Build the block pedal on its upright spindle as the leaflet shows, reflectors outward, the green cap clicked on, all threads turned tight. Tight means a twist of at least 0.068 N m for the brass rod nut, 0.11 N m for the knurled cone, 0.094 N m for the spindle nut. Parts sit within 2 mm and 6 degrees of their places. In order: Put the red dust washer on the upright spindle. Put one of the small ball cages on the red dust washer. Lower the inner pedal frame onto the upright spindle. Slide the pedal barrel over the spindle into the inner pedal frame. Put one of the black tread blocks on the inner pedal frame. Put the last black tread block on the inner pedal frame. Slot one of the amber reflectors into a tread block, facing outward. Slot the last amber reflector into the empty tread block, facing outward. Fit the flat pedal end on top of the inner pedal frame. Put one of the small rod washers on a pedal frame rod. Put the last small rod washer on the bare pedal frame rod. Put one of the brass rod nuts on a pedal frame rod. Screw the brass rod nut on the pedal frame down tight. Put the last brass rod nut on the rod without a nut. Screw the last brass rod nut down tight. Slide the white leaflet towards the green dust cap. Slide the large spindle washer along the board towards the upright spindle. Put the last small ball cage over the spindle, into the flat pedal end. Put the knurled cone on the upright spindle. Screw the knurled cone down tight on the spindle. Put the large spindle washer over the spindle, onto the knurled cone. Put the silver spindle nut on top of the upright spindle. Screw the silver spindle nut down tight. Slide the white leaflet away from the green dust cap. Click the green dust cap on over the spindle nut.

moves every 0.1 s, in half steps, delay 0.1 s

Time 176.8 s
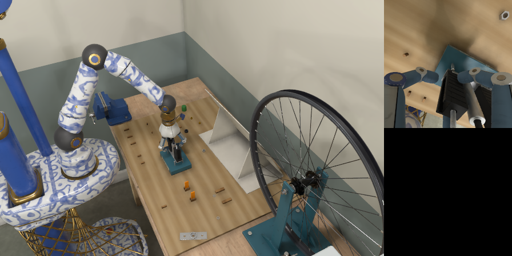C542 R462770522498600506540506408036t500474633i523513633m477514632e402654522

R501458498
R501444498
R503442499
R502448501
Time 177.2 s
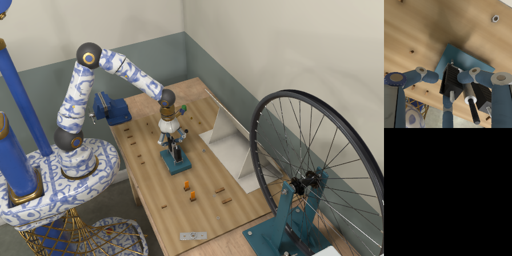C542 R463759522498600506540506408036t500474633i522513633m477513632e397650518

R500460500
R500478500
hold
hold
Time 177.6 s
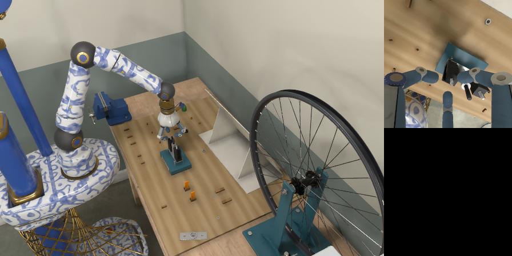C542 R463754522498600506540506408036t500474633i522513633m477513632e394649517

hold
R500480496t500503500i498498500m502499500
R506462485498498499500t500505500i496497500m504498500
R517460455t500500499i499500500m501500500
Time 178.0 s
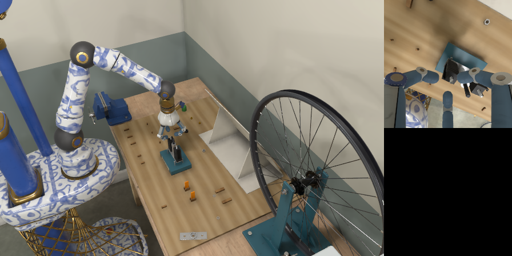C542 R463750521498600505540505409032t500477633i521512633m479512632e393648515

R532472422t500502499i497498499m503498499
R539486403498498499500t500501500i498499500m502499500
R540496397t500501500i498499499m502499499
R539498396496498500500t500503498i494497497m505497497e546518490
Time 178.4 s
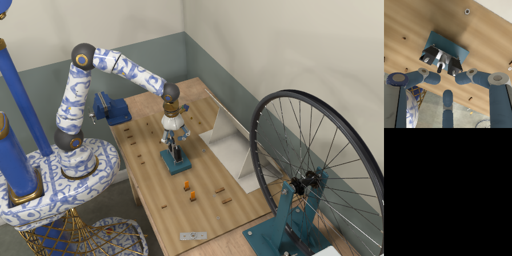C542 R470746505499600504541504409028t500478632i519511632m481511632e396648512

R541500395t500499500i499500500m501500500e550522490
R541502395496498498500t500502499i497498499m503498499
R540510399496498498500t500500502i503501502m498501502
R532538417496498498500
